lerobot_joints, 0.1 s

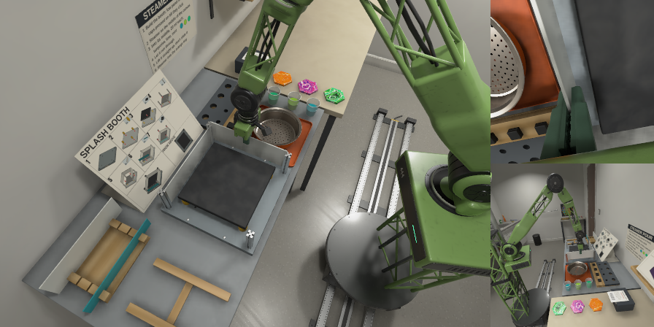R joints 14 42 123 2 15 3, 701 -152 113, 0 1 -100, 32 95 1, 2. Torso joints 728. Base. Camera 646 458 938, 5 -53 -84, -99 -12 2
{"j1.pos": 13.5, "j2.pos": 42.2, "j3.pos": 123.1, "j4.pos": 1.8, "j5.pos": 14.8, "j6.pos": 3.1, "grip.pos": 2, "t1.pos": 727.7, "forward.pos": 0.0, "left.pos": 0.0, "turn_left.pos": 0.0}

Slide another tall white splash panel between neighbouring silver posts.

{"j1.pos": 13.5, "j2.pos": 43.9, "j3.pos": 123.4, "j4.pos": 2.1, "j5.pos": 12.7, "j6.pos": 2.8, "grip.pos": 0, "t1.pos": 728.0, "forward.pos": 0.0, "left.pos": -0.2, "turn_left.pos": 0.0}
